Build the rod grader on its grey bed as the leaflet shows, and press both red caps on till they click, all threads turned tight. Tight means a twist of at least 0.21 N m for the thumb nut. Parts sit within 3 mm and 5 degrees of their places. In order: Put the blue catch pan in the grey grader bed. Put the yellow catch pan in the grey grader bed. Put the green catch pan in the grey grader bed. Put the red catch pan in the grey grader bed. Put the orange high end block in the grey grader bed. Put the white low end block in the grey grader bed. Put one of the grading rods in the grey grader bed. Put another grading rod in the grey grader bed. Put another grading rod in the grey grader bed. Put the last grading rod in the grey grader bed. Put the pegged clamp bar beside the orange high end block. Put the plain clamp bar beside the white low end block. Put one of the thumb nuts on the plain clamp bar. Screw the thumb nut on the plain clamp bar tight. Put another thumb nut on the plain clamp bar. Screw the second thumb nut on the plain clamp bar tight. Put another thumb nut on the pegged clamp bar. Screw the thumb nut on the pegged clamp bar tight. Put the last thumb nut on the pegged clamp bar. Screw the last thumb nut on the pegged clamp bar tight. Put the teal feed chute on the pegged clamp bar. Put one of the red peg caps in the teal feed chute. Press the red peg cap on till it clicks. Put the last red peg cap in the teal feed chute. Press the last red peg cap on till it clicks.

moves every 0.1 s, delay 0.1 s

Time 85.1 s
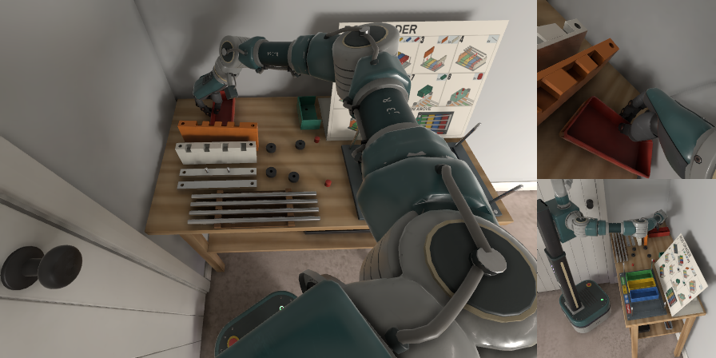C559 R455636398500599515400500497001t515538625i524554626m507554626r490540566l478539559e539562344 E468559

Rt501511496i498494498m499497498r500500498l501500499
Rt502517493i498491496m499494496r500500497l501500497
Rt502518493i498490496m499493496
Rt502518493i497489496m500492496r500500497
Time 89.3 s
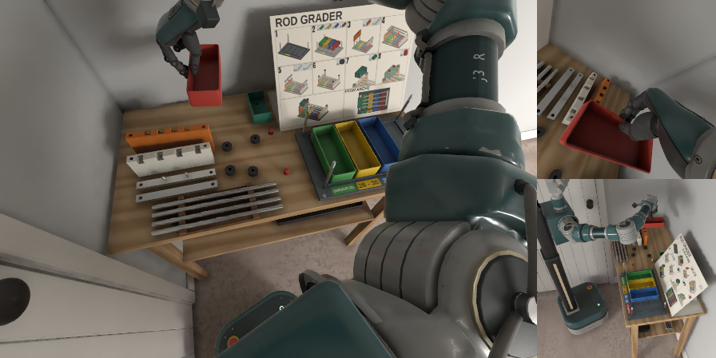C559 R456583373500599515400500497000t515540625i524552626m507554625r490543556l478542551e556533338 E468559

B481498431
B483498437
B485498446
B488499458
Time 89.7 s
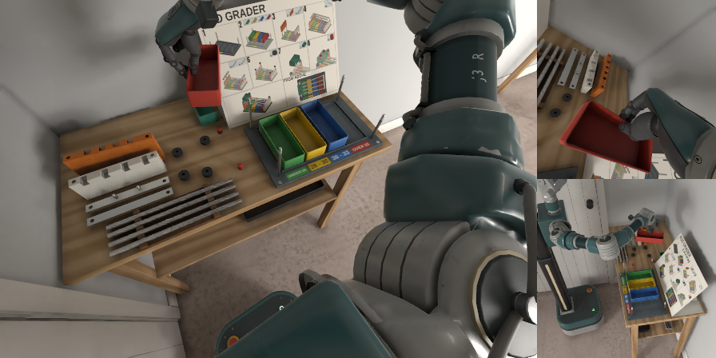C559 R455583373500599515400500497000t515540625i524552626m507554625r490543556l478542551e558533338 E468559

B492499472
B497500487
hold
hold
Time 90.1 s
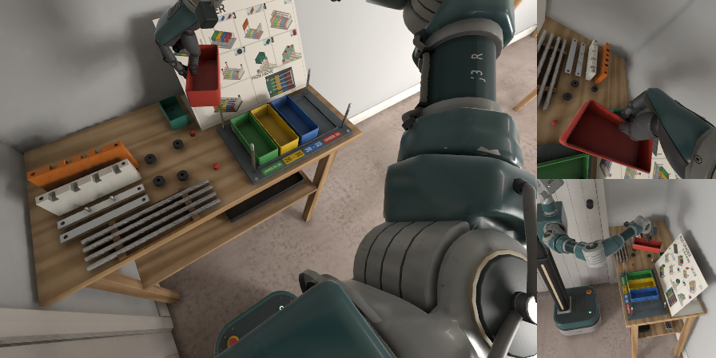C559 R455583373500599515400500497000t515540625i524552626m507554625r490543556l478542551e555533339 E468559

R500499498
hold
Rt503518493
hold
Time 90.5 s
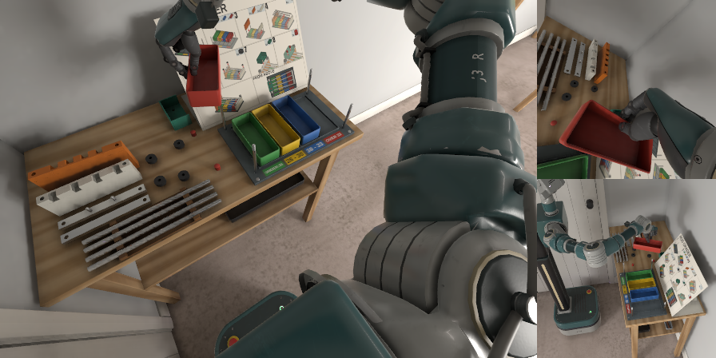C559 R456583373500599515400500497000t515540625i524552626m507554625r490543556l478542551e556533339 E468559

hold
hold
R500500497500499500500
R502501493500496500500
R504504487499492500500
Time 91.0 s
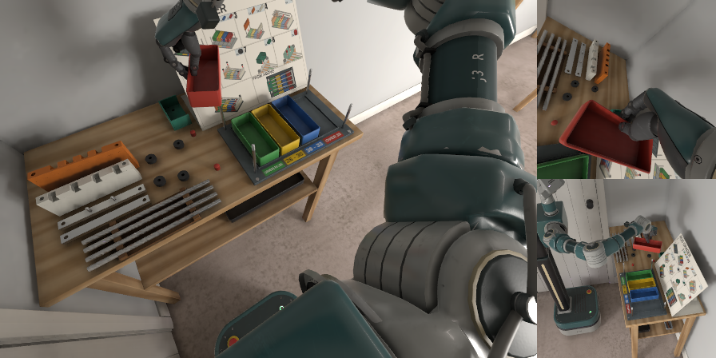C559 R456583372499599515400500496000t515540625i524552626m507554625r490543556l478542551e556533339 E468559

R506506481499487500500
R509508475499482499500
R512509470498477499500
R514509466497472499500
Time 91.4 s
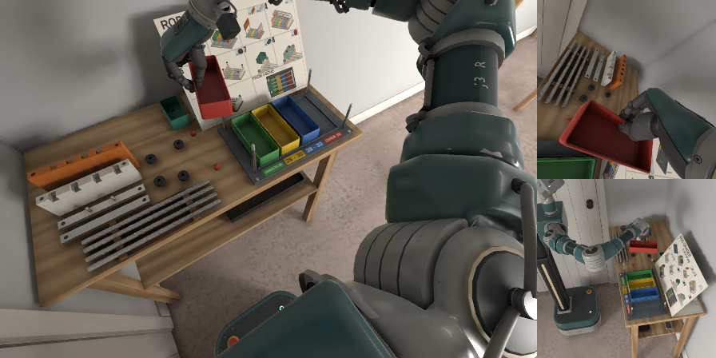C559 R460587362497599512405501469000t515540625i524552626m507554625r490543556l478542551e560538339 E468559

R517509462497467499500e505509500
R519508459497463498500
R522505457497459497500
R525503456497455497500e493503503
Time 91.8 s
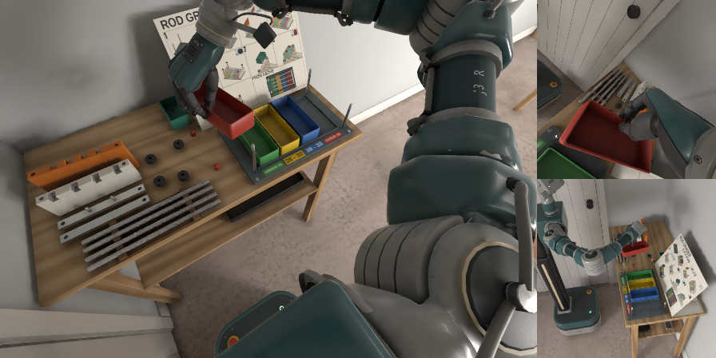C559 R467590348494600507429501430000t515540625i524552626m507554625r490543556l478542551e562540339 E468559

R528501456498453496500e491499503
R528497458498453496500e489495503
R527495463499455496500e488495503
R525494470499461496500e489493502
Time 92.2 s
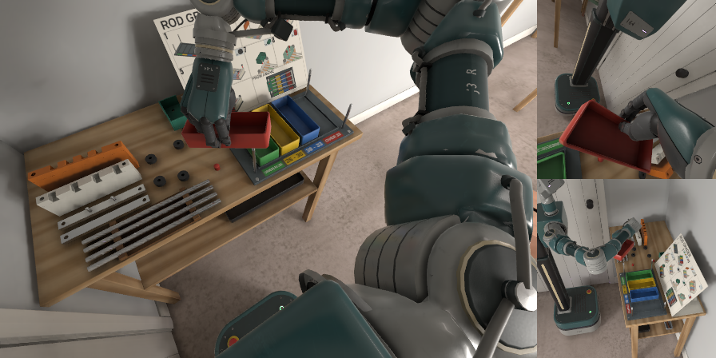C559 R480590328497600501497501400000t515540625i524552626m507554625r490543556l478542551e558540340 E468559

R520495477500470496500e492493501
R512496485500481497500
R505497493500491498500
hold
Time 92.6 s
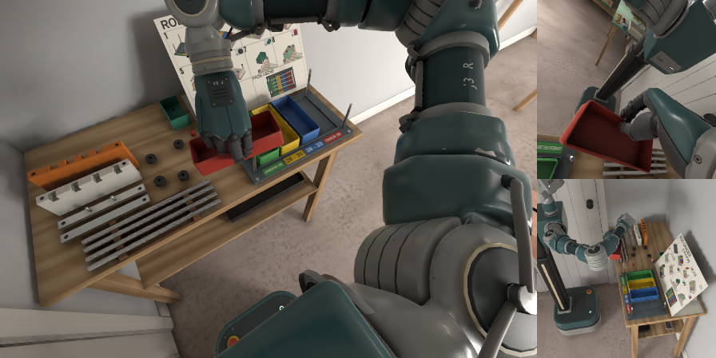C559 R486589322500600500528500404000t515540625i524552626m507554625r490543556l478542551e556538341 E468559

hold
hold
R500500498
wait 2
R500498499500497501500
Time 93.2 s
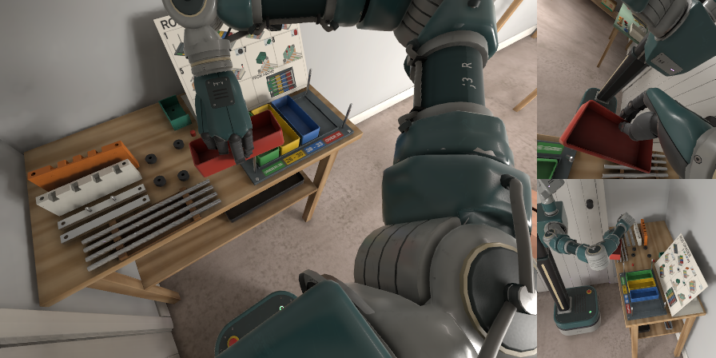C559 R486589322500600500528500404000t515540625i524552626m507554625r490543556l478542551e555538341 E468559

R500497500500493501500
R501496502500489501500
R503496505500486501500
R507497509500483501500
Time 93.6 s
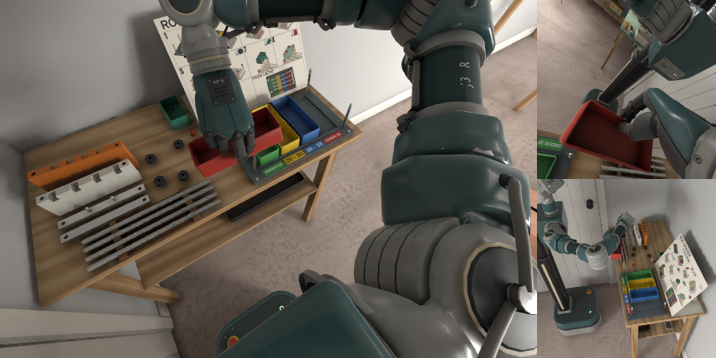C559 R487588323499600500540500408000t515540625i524552626m507554625r490543556l478542551e553538341 E468559

R511499514500481501500
R515502520500481501500e502498499
R518505525500482501500e505489496
R521506530500482500500e506483494
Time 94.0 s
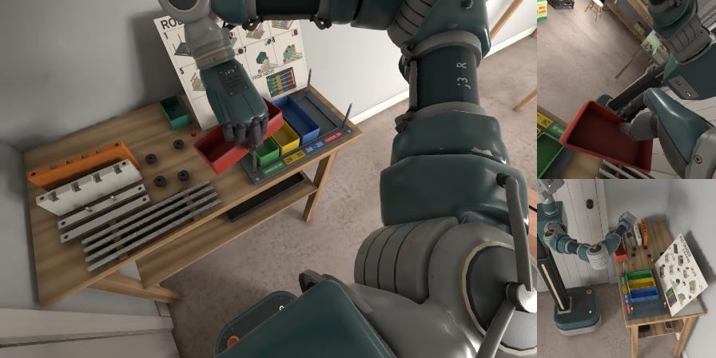C559 R491588329497600498561500421000t515540625i524552626m507554625r490543556l478542551e554538341 E468559

R523507533499481500500e507481493
R525508536499481501500e508487494
R527509538500481501500e512498496
R529509540500481500500e511501497
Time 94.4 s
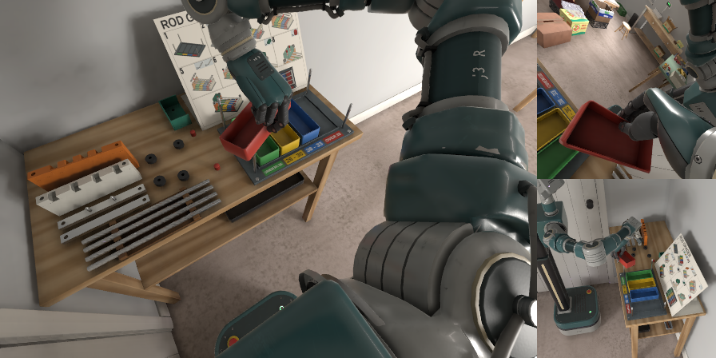C559 R501591344497600496580500441000t515540625i524552626m507554625r490543556l478542551e557531338 E468559

R530509541500481500500e510499496
R530508542500481500500e509501497
R530508542500481500500e511504497
R530508541500481500500e510506498
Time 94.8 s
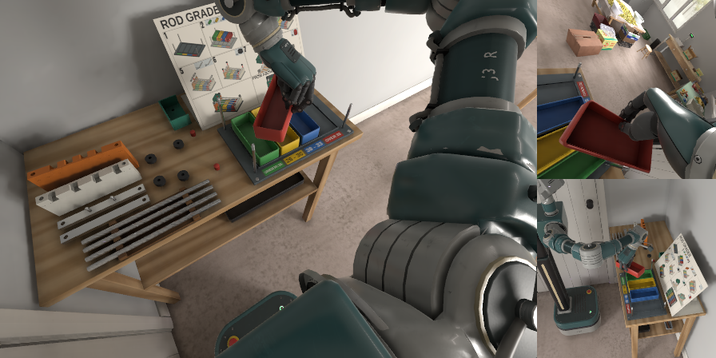C559 R514595362498600493594500466000t515540625i524552626m507554625r490543556l478542551e561531337 E468559

R529507541500482500500e509506498
R528507540500481500500e508505498
R528507540500481500500t504519493e507506499
R527506538500481500500e506505499
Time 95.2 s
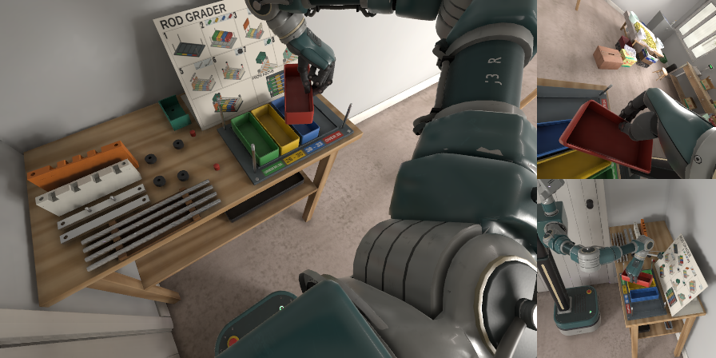C559 R528599382500600490600500497000t515540625i524552626m507554625r490543556l478542551e566534336 E468559

R525506536500481500500
R522506532500481500500
R518506526500481500500
R514507520500481500500
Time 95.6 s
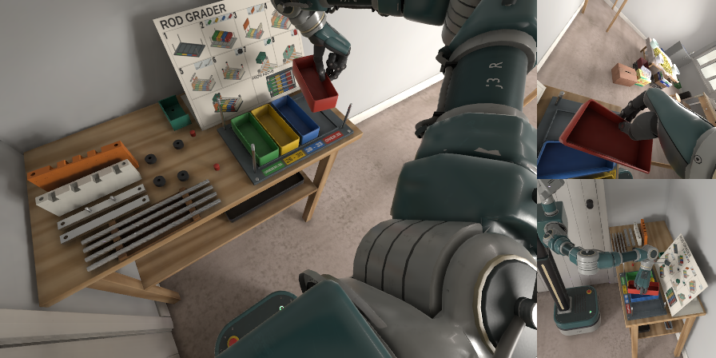C559 R538602395502599489598500521000t515540625i524552626m507554625r490543556l478542551e567535335 E468559

R510507514500482500500e510511498
R505506508500484500500e511512497
R502505504500488500500e508510498
R501504501501493500500e506509499
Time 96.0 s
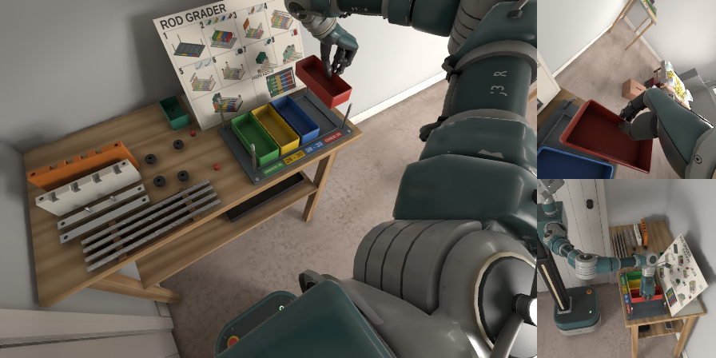C559 R543605403506599488588500548000t515540625i524552626m507554625r490543556l478542551e572540334 E468559

R500503499501496500500e503506500
Re501503500
hold
R499499499
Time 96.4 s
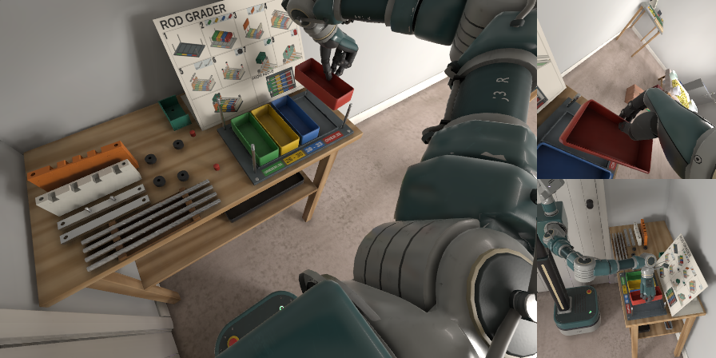C559 R543607403507599489585500552000t515540625i524552626m507554625r490543556l478542551e573541333 E468559

hold
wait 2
R499500498499501501500
R498501499499503501500
R496503500498504502500
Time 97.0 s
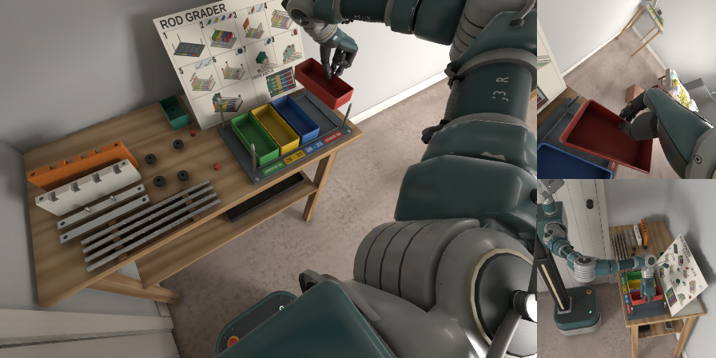C559 R543607403506599488586501551000t515540625i524552626m507554625r490543556l478542551e572541334 E468559

R494506500497505503500
R495512500498504502500
R497517499499502502500
R499525499
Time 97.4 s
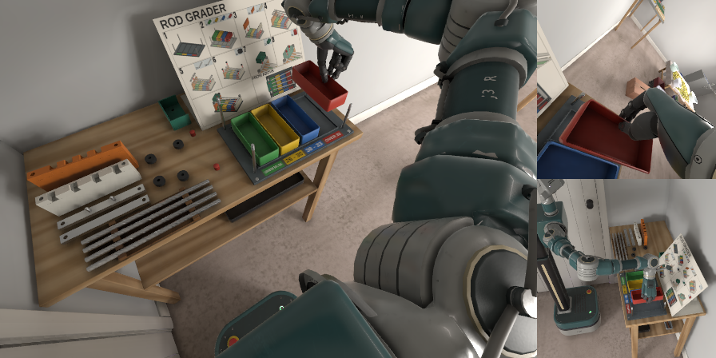C559 R541610404502599485589505546000t515540625i524552626m507554625r490543556l478542551e569542336 E468559

R500531499500501501500
R500531499499500504500
R500526499499500507500
R501519499499500507500
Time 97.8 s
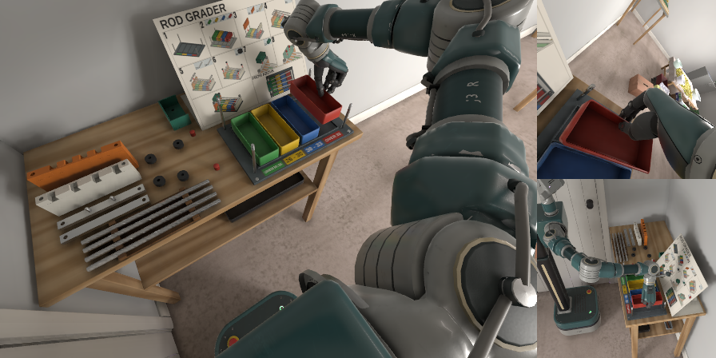C559 R541623404499599483589508545000t515540625i524552626m507554625r490543556l478542551e568547337 E468559

R500515499499500506500
R499512499
R499509499
R500505499
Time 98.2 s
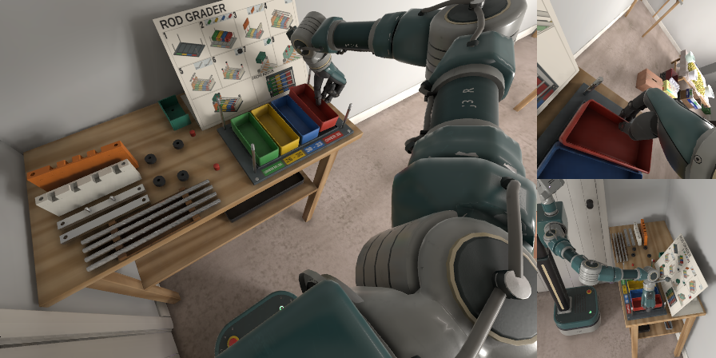C559 R540631404491598482588516545000t515540625i524552626m507554625r490543556l478542551e569550337 E468559

hold
R503499498
R505499498
R502500498501500497500
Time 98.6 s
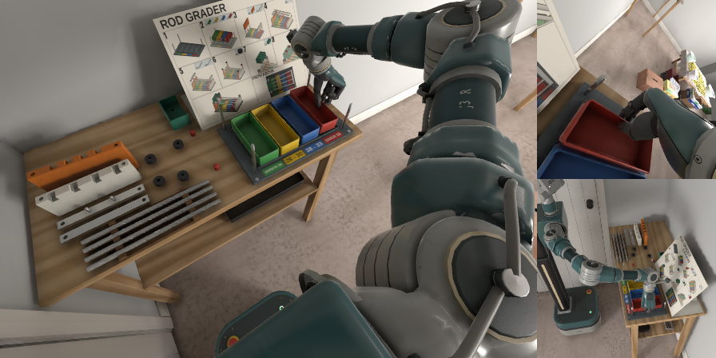C559 R541633404491598482588516545000t515540625i524552626m507554625r490543556l478542551e569551337 E468559

R498500498502500494500
R495501498502500493500
R495502498501500493500
hold
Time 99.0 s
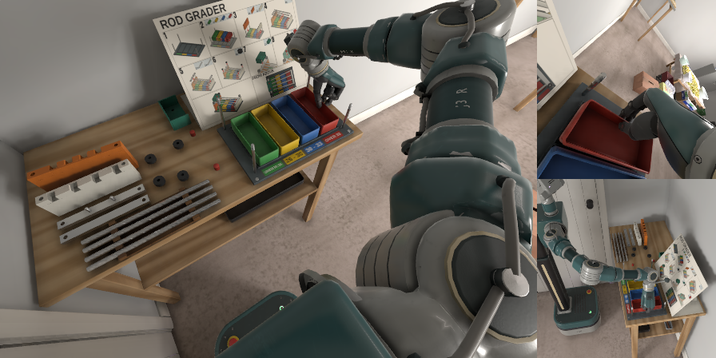C559 R541633404498599484589509545000t515540625i524552626m507554625r490543556l478542551e567551338 E468559

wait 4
Rt501509497i499495498m499497498
Rt500499500i500499500m500499500
Ri500501500m500501500
Rt500499500i500502500m500502500
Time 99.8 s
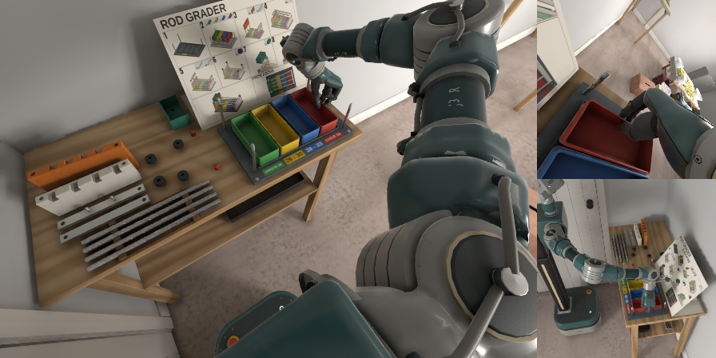C559 R540633404501599484589506545000t515538625i524553626m506554625r490543556l478542551e565551339 E468559

Rt500499500i500503500m500503500
Rt500498500i500503500m500503500
Rt500494499i500507499m500506500r500498504l500499503
Rt500495500m500504500
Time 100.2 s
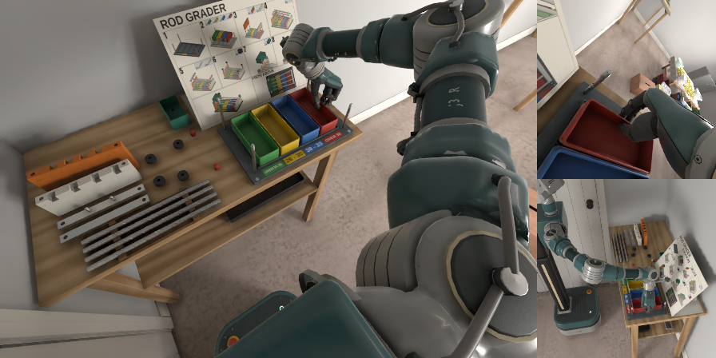C559 R540634404501599484589506545005t515537625i524556626m506557625r490543556l478542551e565551338 E468559

Rt500497500i500504500r500498507l501498506
Rl500499503
Rr500499504l500500503
Rl500500502
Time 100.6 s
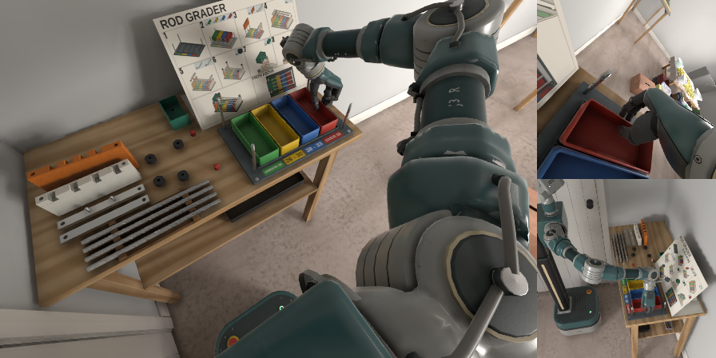C559 R540634404501599484589506545013t515533625i524561626m506561625r490540563l478540556e565551339 E468559

Rr500500502
Rr500500502l501499502
hold
R500496499
R500490499l500500501
R499485498t500495500i500505500m500505500
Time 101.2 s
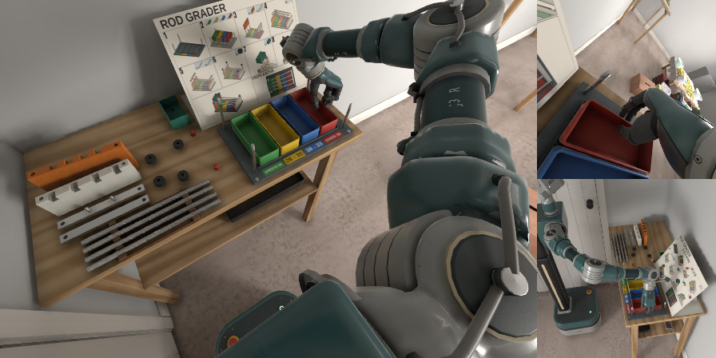C559 R541633404501599484589506545013t515533625i524561626m506561625r491540566l479539559e566550338 E468559

R499482498501498500500t500490500i500510500m500510500
R496480496501495500500t500489500i500511500m500511500
R490477494501492500500
R479476489501489500500
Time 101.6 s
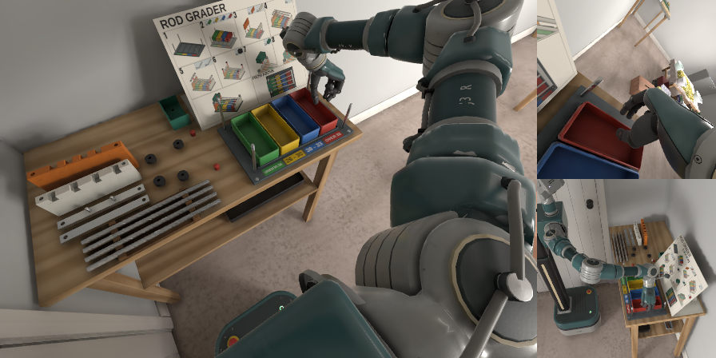C559 R539625403502599485587506550033t515523625i524571626m506571625r490540566l479539560e569547337 E468559

R467477483501487500500e499487499
R458481478501486500500
R453485476501487500500
R451489476501488500500
